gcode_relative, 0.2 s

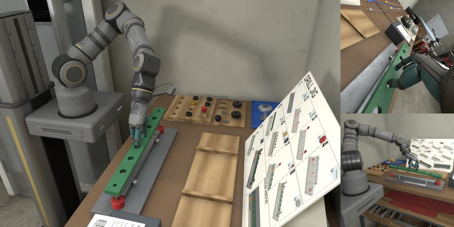R 396 -197 98, -5 5 -100, -5 -100 -4, 14, tips 14 20 105, 16 59 106, 4 34 54. Base. Camera 666 -793 534, -25 84 -48, 96 26 -4

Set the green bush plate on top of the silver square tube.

G91 G1 X-0.1 Y-0.1 Z-2.2 A-0.4 B0.4 C0.0 S0.0
